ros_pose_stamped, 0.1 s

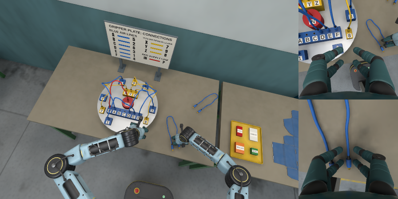R 514 -81 795, 0 0 -100, 22 -97 0, 23, tips 18 -20 130, 19 20 130, -19 19 130, -19 -19 131. L 489 189 999, 43 -11 -90, -21 -98 2, 22, tips 18 19 131, 19 -19 131, -19 -20 131, -19 19 131. Base. Camera 250 150 1939, 42 2 -91, 20 -98 7
right_pose: {position: {x: 0.5145, y: -0.0810, z: 0.7948}, orientation: {x: 0.994, y: 0.113, z: 0.001, w: 0.000}}
right_gripper: {position: 0.0233}
right_thumb: {thumb_x: 0.0184, thumb_y: -0.0200, thumb_z: 0.1303}
right_index: {index_x: 0.0186, index_y: 0.0195, index_z: 0.1303}
right_middle: {middle_x: -0.0186, middle_y: 0.0193, middle_z: 0.1303}
right_ring: {ring_x: -0.0186, ring_y: -0.0193, ring_z: 0.1306}
left_pose: {position: {x: 0.4887, y: 0.1892, z: 0.9986}, orientation: {x: 0.968, y: -0.103, z: 0.226, w: 0.032}}
left_gripper: {position: 0.0223}
left_thumb: {thumb_x: 0.0182, thumb_y: 0.0192, thumb_z: 0.1309}
left_index: {index_x: 0.0186, index_y: -0.0193, index_z: 0.1310}
left_middle: {middle_x: -0.0186, middle_y: -0.0196, middle_z: 0.1312}
left_ring: {ring_x: -0.0186, ring_y: 0.0195, ring_z: 0.1310}
base: {forward: 0.0000, left: 0.0000, turn_left: 0.000}

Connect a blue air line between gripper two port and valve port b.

right_pose: {position: {x: 0.5152, y: -0.0807, z: 0.7927}, orientation: {x: 0.992, y: 0.126, z: 0.001, w: 0.000}}
right_gripper: {position: 0.0144}
right_thumb: {thumb_x: 0.0184, thumb_y: -0.0147, thumb_z: 0.1289}
right_index: {index_x: 0.0186, index_y: 0.0118, index_z: 0.1283}
right_middle: {middle_x: -0.0186, middle_y: 0.0116, middle_z: 0.1284}
right_ring: {ring_x: -0.0186, ring_y: -0.0115, ring_z: 0.1282}
left_pose: {position: {x: 0.4888, y: 0.1892, z: 0.9986}, orientation: {x: 0.968, y: -0.103, z: 0.226, w: 0.032}}
left_index: {index_x: 0.0186, index_y: -0.0194, index_z: 0.1310}
left_middle: {middle_x: -0.0186, middle_y: -0.0193, middle_z: 0.1312}
left_ring: {ring_x: -0.0186, ring_y: 0.0195, ring_z: 0.1309}
base: {forward: -0.0001, left: 0.0000, turn_left: 0.000}
